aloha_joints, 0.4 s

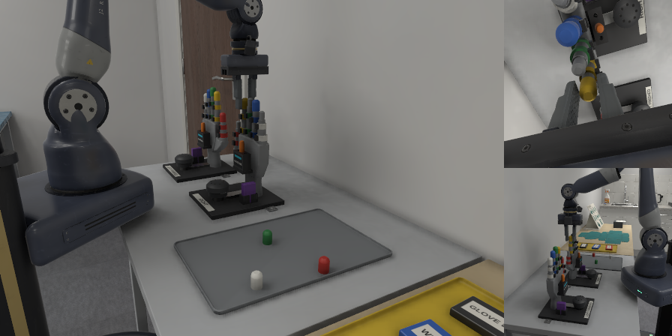R joints 33 19 93 0 67 92, 389 -211 239, 0 0 -100, -82 57 0, 25. Torso joints 472. Base. Camera -424 -663 362, 84 45 -30, 47 -88 0
[0.572, 0.338, 1.631, 0.004, 1.172, 1.606, 0.22, 0.472, 0.000, 0.000, 0.000]

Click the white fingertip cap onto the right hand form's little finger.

[0.575, 0.308, 1.592, 0.003, 1.242, 1.604, 0.22, 0.472, 0.000, 0.000, 0.000]
